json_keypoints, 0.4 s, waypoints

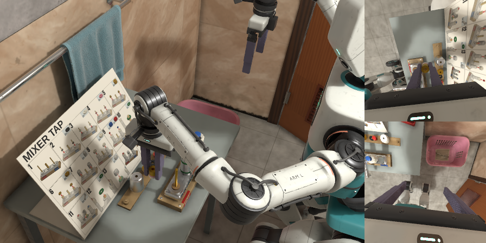R 389 -86 269, 0 0 -100, 0 -100 0, 128. L 496 395 135, -1 0 -100, 100 4 -1, 23. Camera 167 950 942, 30 -66 -69, -89 -45 4
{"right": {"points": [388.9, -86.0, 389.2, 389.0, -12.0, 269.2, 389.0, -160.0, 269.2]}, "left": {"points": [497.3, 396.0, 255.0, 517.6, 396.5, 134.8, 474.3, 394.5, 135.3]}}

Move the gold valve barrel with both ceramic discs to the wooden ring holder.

{"right": {"points": [389.1, -86.1, 388.9, 389.1, -12.1, 268.8, 389.1, -160.1, 268.9]}, "left": {"points": [550.0, 438.7, 194.3, 559.8, 439.4, 74.3, 539.8, 438.5, 74.4]}}
